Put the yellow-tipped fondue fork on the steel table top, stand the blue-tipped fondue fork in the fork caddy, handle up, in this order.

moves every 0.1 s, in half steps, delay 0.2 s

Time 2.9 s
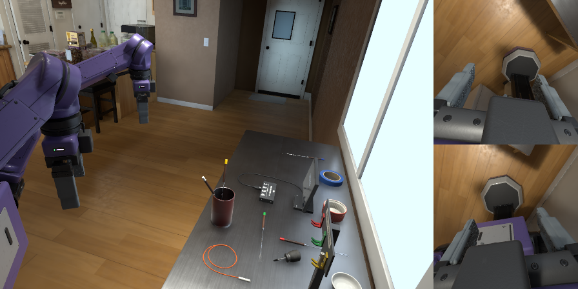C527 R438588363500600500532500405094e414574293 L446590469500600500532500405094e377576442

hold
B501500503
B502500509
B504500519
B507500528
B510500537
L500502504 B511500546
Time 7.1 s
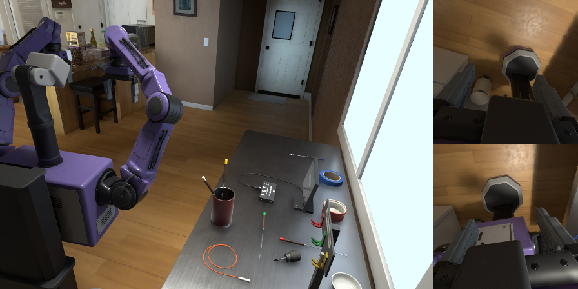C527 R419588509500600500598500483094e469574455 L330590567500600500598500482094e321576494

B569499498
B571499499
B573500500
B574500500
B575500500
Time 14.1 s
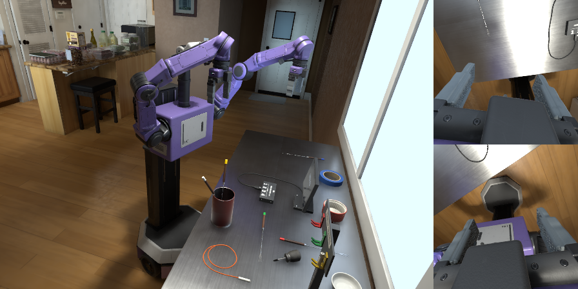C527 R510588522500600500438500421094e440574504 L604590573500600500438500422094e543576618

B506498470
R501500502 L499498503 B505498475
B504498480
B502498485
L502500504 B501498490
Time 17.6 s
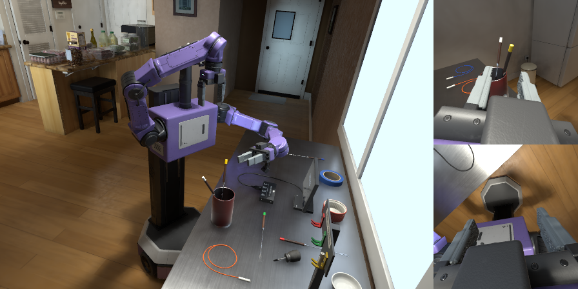C527 R503588513500600500428500430094e430574504 L537635478422500437439527575042e585649597

L493510495
hold
hold
hold
L491502491
L479502482
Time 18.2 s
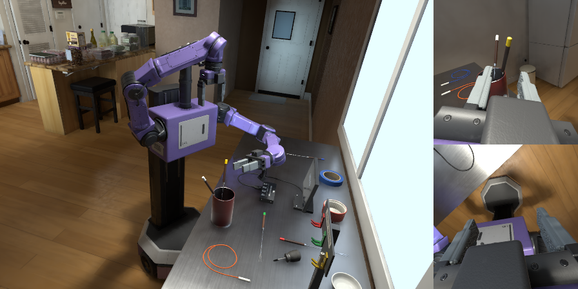C527 R503588513500600500428500430094e430574504 L533639475421497439441530575042e582654592

L459502468
L445502457
L443502454
L451500461
L464500472
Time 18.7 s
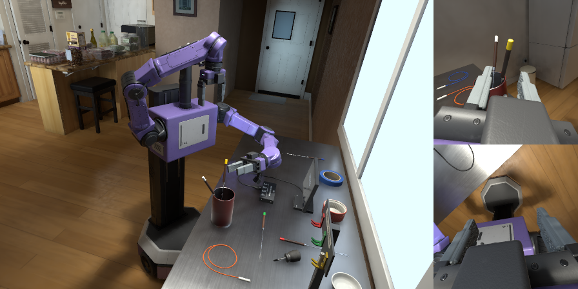C527 R503588513500600500428500430094e430574504 L525640469420497440442530576042e578654584

L474500482
L485500490
hold
hold
hold
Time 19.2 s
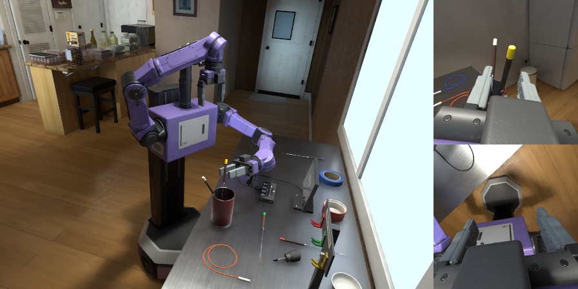C527 R503588513500600500428500430094e430574504 L520640464421497439441530575042e575654580

L500500500502500499460
L500500500502500499460
L500500500500500500462
hold
hold
hold
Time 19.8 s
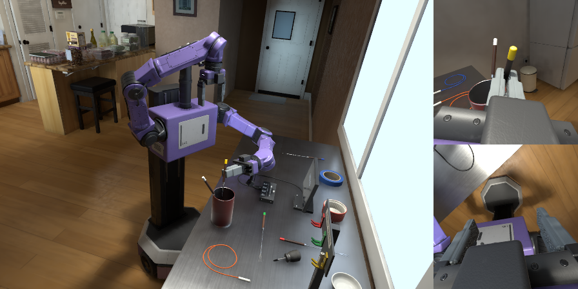C527 R503588513500600500428500430094e430574504 L520640464421498439441530575008e575653580

L500488504
L500476509
L503458514
L503446519
L505428525
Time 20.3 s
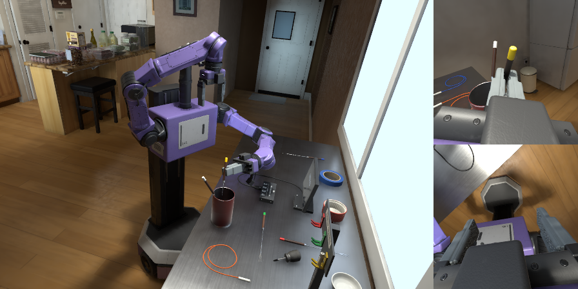C527 R503588513500600500428500430094e430574504 L520637465421497439441530575008e575653580

L506416531
L505404534
L506400536
L504400537
L509402536
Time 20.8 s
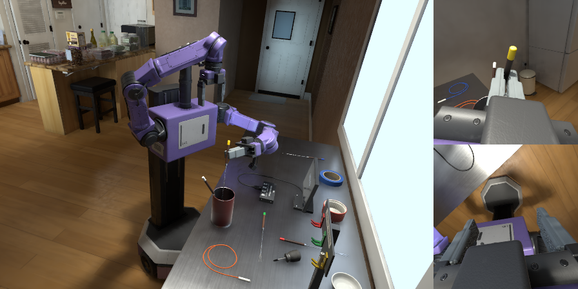C527 R503588513500600500428500430094e430574504 L521621471421497439441530575008e579645584

L519410542502500499500
L532420551503500496500
L549432564507502487500
L561444574513502477500
L569456580521502463500
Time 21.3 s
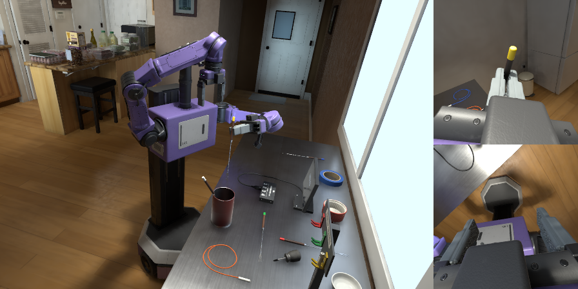C527 R503588513500600500428500430094e430574504 L525601480421499439442530575008e582633589

L572472586529504452500
L576490588533504440500
L580510591538504436500
L585534592540502432500
L589554595540502432500
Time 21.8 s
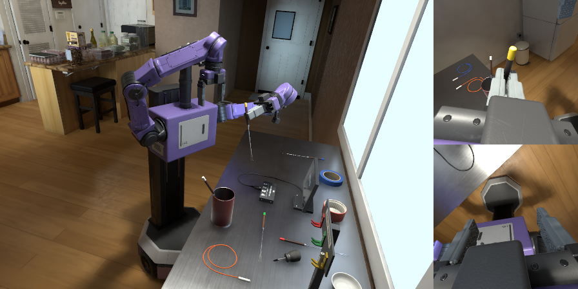C527 R503588513500600500428500430094e430574504 L540594498425534443453533582008e584616602

L591572594539504435500
L591582591537504439500
L588592586535504444500
L587596582533502448500
L585600579530502451500
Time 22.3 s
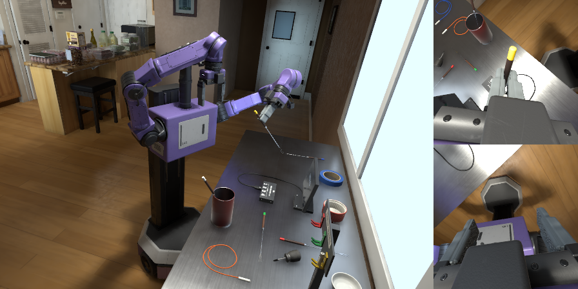C527 R503588513500600500428500430094e430574504 L561609520454581462470526592008e581602616

L581602576529502452500
L579604573528504455500
L577606569527504458500
L576608568524504461500
L574608564523502462500
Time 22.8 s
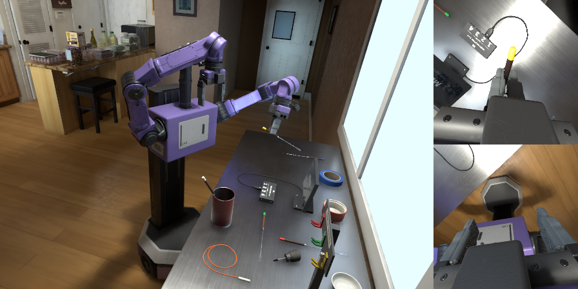C527 R503588513500600500428500430094e430574504 L578631536485597481478515596008e581603627

L573610562521502463500
L571610559520502466500
L569612558518502470500
L565612556517502472500
L560610551513502479500
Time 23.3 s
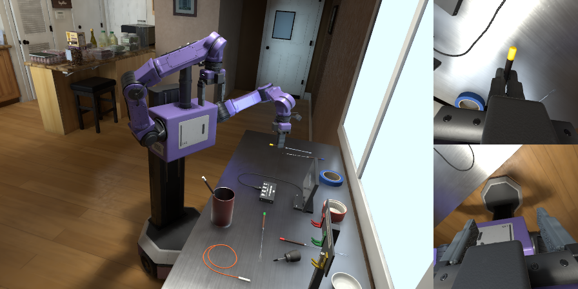C527 R503588513500600500428500430094e430574504 L594655550510599496482505598008e583608635

L554606544511502483500
L542594534
L529578523503500494500
L516556512
L508540507
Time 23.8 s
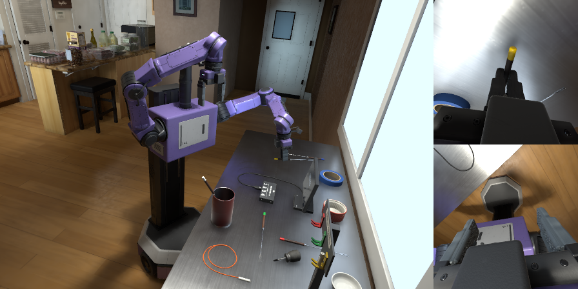C527 R503588513500600500428500430094e430574504 L605677559521598503484500599008e585616640

L504528503
L501520502
L500512500
hold
hold
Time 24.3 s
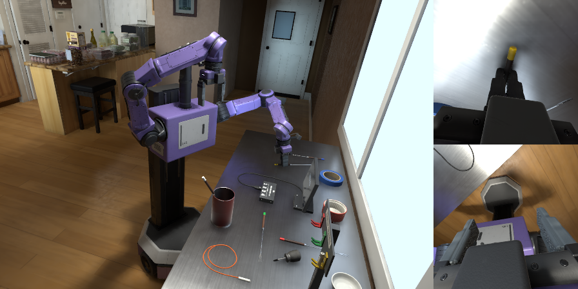C527 R503588513500600500428500430094e430574504 L606683560522597504484500599008e585618641

hold
L498500501500500500526
hold
L500500500
hold
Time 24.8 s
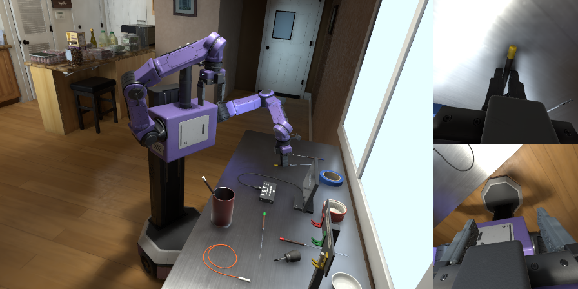C527 R503588513500600500428500430094e430574504 L606683560523597504483500599028e585618640

L500498500
L500488500
L500474500
L507450505
L518430513499504503500
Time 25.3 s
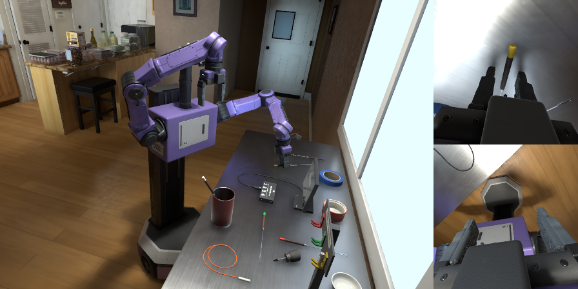C527 R503588513500600500428500430094e430574504 L606682560523597504483500599034e585618641

L543420524501510506500
L566426537501518511500
L590444547501524513500
L601464554501528513500
L609482557501528513500
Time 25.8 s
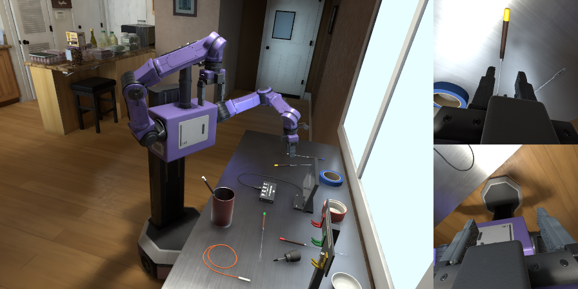C527 R503588513500600500428500430094e430574504 L616667565518598502493499600034e583615645

L610492558501528513500
L611502557501528513500
L609508557502528512500
L601512551501526511500
L590512547502520508500
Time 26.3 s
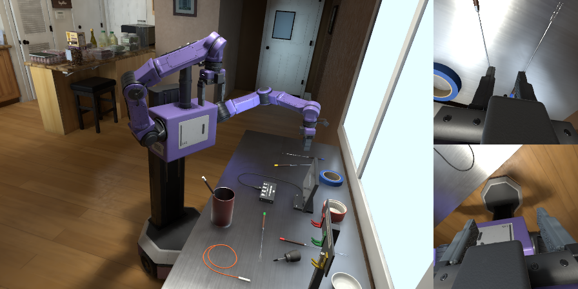C527 R503588513500600500428500430094e430574504 L638665577507600499512500599034e583615645

L569510535500512504500
L548506524
L525504512
L509502504501502497500
hold
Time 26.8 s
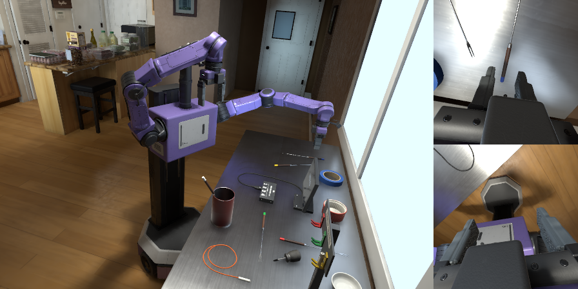C527 R503588513500600500428500430094e430574504 L654667585501600499523501597034e586616637

hold
hold
L502510499
L502526499
L504550498
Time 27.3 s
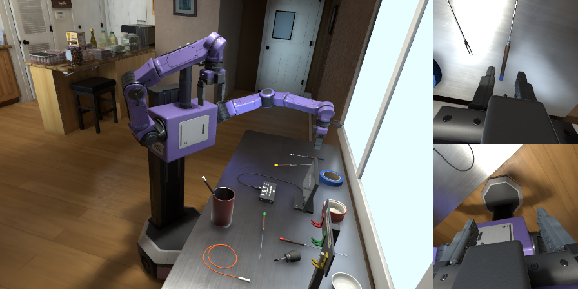C527 R503588513500600500428500430094e430574504 L654667585503600499524500597034e586616636

L505568497
L505570497
L504560498
L500544500500500500500
L500532500
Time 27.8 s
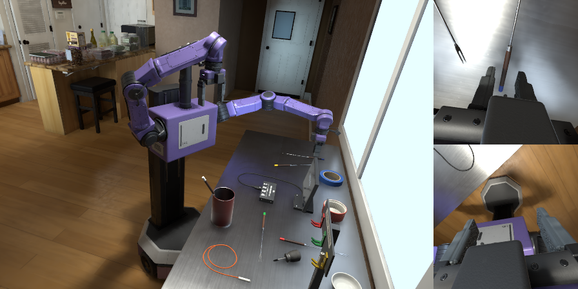C527 R503588513500600500428500430094e430574504 L655680585502600500524500597034e587621636

hold
L500508500
hold
hold
hold
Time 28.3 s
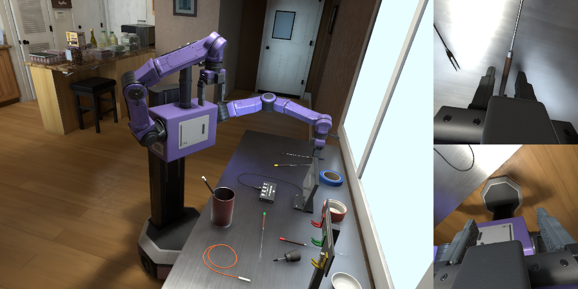C527 R503588513500600500428500430094e430574504 L655684585502600500524500597034e588622636

L500500500500500500466
hold
hold
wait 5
L499486498
L498472496
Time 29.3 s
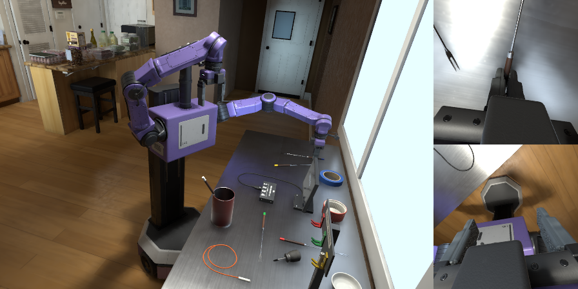C527 R503588513500600500428500430094e430574504 L655684585502600500524500597008e588622636

L492444486497500499500
L486422474496502497500
L472404454492504498500
L464398438488506495500
L458400423483510494500
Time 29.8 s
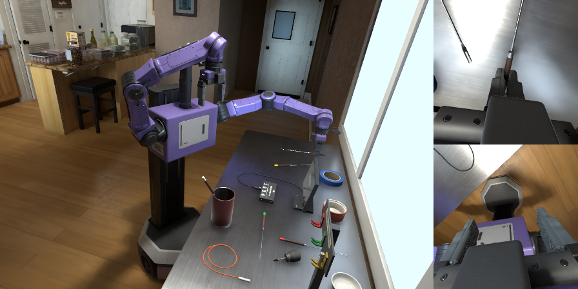C527 R503588513500600500428500430094e430574504 L653672581504600497525502597008e586618636

L453404414476512490500
L448408410474514489500
L445410409471514489500
L442414407468514488500
L439416406468514488500
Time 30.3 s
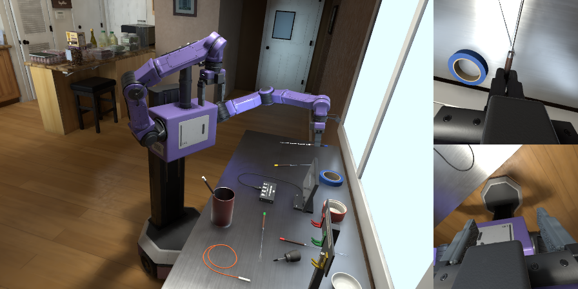C527 R503588513500600500428500430094e430574504 L644653565509598483532514594008e585613636

L436418405467514486500
L434420404467516486500
L429424404467516486500
L427426405467516486500
L425428405465516487500
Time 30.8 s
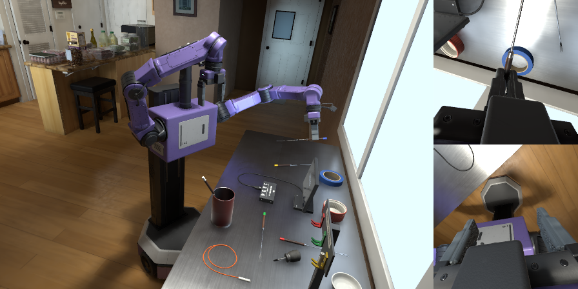C527 R503588513500600500428500430094e430574504 L631635544516590459545531584008e583609637

L425428405465516487500
L420430405465518485500
L418432406465518485500
L414436406462518485500
L412438407462518485500
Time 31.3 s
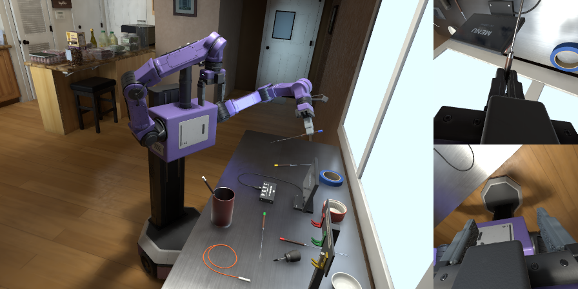C527 R503588513500600500428500430094e430574504 L614619523518575436558544568008e583607634

L410440408462518485500
L409442409462518485500e504502466
L406444408459518484500
L402450410459520484500
L399454412458520482500
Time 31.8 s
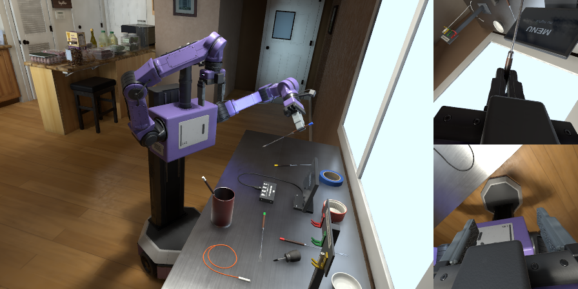C527 R503588513500600500428500430094e430574504 L593605501516550415573553544008e583606627

L397458413458520482500
L394464412457520480500
L393470413455522481500
L389480415455522481500
L388490418455522481500
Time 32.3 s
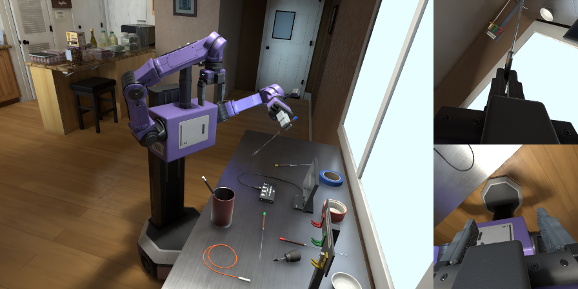C527 R503588513500600500428500430094e430574504 L573596483508523403584551519008e583606618

L390504417459520484500
L397516417465518485500
L412532423474512489500
L431544433483508494500
L454546454489504497500
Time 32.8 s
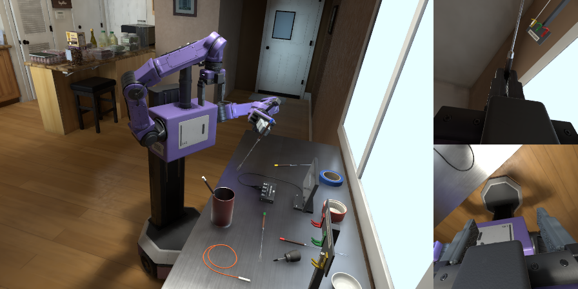C527 R503588513500600500428500430094e430574504 L548596464493492401591541490008e582618595

L473540476
L488524491
hold
hold
hold
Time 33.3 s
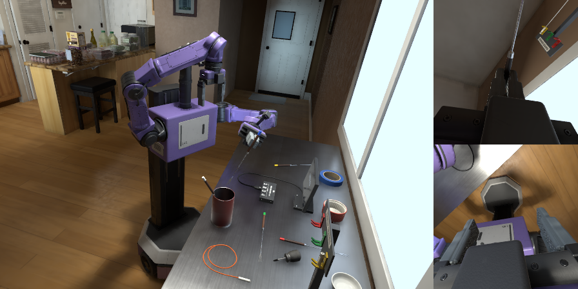C527 R503588513500600500428500430094e430574504 L541603457491487401591539487008e580628586

L499512498
L497524499
L492546498
L486562496
L481576494
L479582495
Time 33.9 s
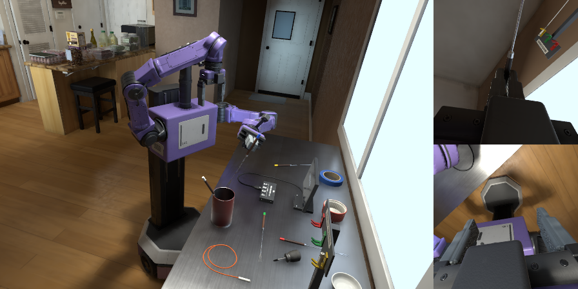C527 R503588513500600500428500430094e430574504 L540608457491488401591539487008e580634586

L479584495
L479584495
L480580497
L482574496
L485560497
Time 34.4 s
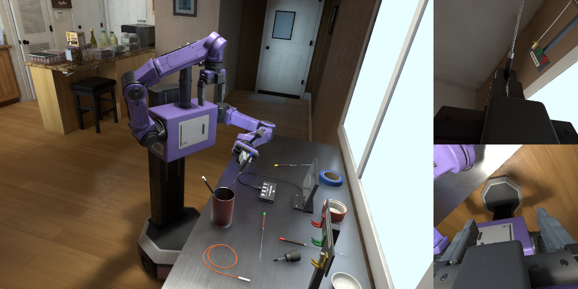C527 R503588513500600500428500430094e430574504 L536626456491488401591539487008e578649584

L487544498
L493530499
L496522500
L497514499
hold
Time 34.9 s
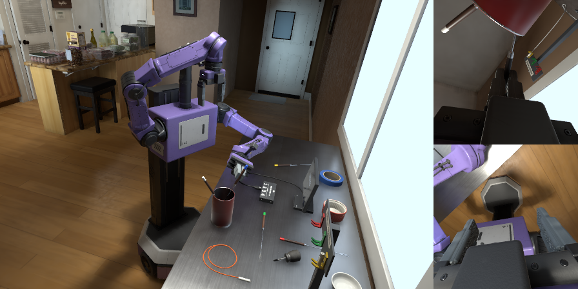C527 R503588513500600500428500430094e430574504 L533637455491487401591539487008e576658584

hold
hold
L500500500500500500528
hold
hold
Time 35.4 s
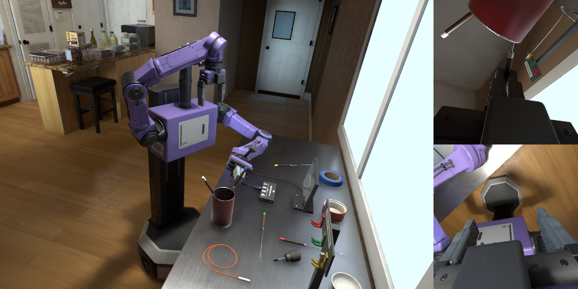C527 R503588513500600500428500430094e430574504 L533639455491487401591539487008e576659584

hold
L499500503
L501500513
L502500529
L505496554
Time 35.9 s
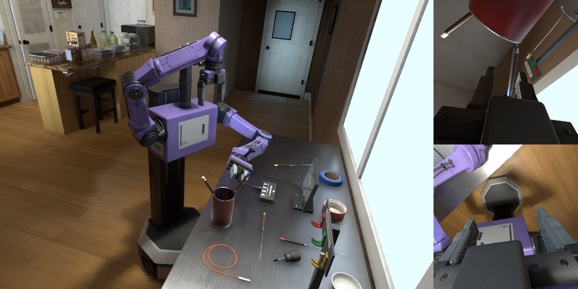C527 R503588513500600500428500430094e430574504 L533639455491487401591539487036e576659584

L507490579
L509476591
L509464591
L506462570
L503470546
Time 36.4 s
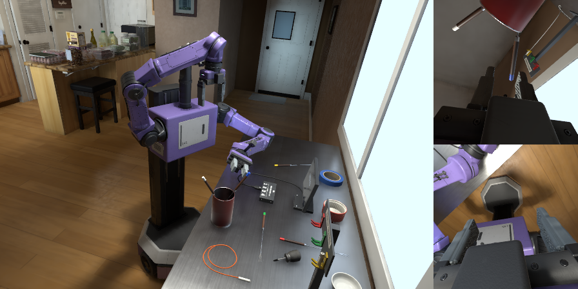C527 R503588513500600500428500430094e430574504 L534637468491488401591539487036e581658593

L501482522
hold
hold
hold
hold
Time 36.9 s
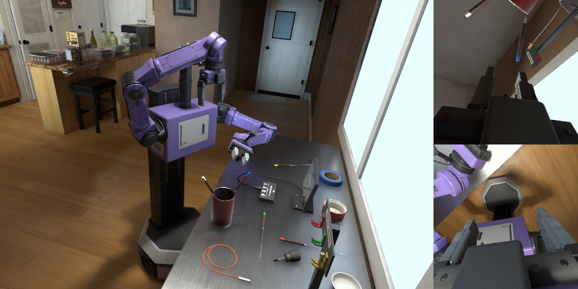C527 R503588513500600500428500430094e430574504 L535632478491488401591539487036e585654601

hold
hold
hold
hold
hold
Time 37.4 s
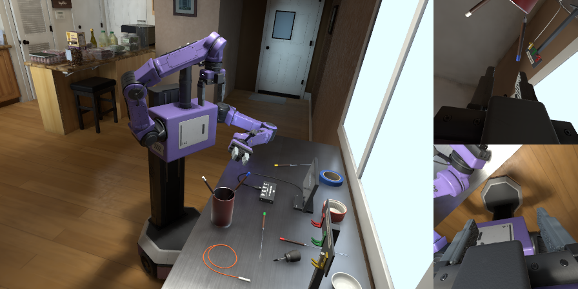C527 R503588513500600500428500430094e430574504 L535632478491487401591539487036e585654601

hold
hold
hold
hold
hold
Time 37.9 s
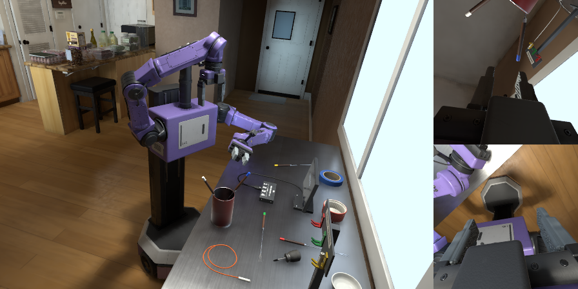C527 R503588513500600500428500430094e430574504 L535632478491487401591539487036e585654601

done
